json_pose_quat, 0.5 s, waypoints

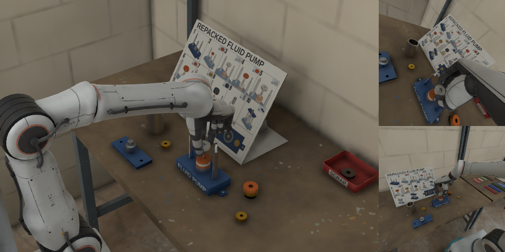R 508 142 122, 2 2 -100, 78 63 3, 30, tips 21 40 177, 33 91 178, 8 92 178, -14 61 79, -31 60 72. Base. Camera -153 -884 1104, 41 68 -60, 86 -52 0
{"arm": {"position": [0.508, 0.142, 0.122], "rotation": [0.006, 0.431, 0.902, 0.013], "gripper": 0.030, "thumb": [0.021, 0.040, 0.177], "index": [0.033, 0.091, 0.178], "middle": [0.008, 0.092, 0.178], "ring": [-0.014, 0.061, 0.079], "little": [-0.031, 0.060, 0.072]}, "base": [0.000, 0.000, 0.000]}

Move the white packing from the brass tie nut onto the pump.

{"arm": {"position": [0.508, 0.142, 0.115], "rotation": [0.007, 0.432, 0.902, 0.013], "gripper": 0.015, "thumb": [0.021, 0.052, 0.174], "index": [0.033, 0.086, 0.177], "middle": [0.008, 0.084, 0.176], "ring": [-0.015, 0.061, 0.079], "little": [-0.031, 0.059, 0.072]}}
